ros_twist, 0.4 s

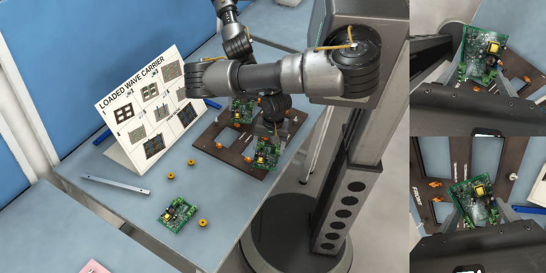R 324 -90 87, 0 0 -100, 100 -9 0, 80. L 216 97 88, 0 1 -100, 99 -10 0, 79. Base. Camera 278 971 1049, 12 -68 -73, -99 -17 -1

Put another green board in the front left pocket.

right_twist: {linear: {x: 0.000, y: 0.000, z: 0.000}, angular: {x: 0.00, y: 0.00, z: 0.00}}
right_gripper: {position: 0.070}
left_twist: {linear: {x: 0.000, y: 0.000, z: 0.000}, angular: {x: 0.00, y: 0.00, z: 0.00}}
left_gripper: {position: 0.069}
cmd_vel: {linear: {x: 0.023, y: -0.002}, angular: {z: -0.524}}
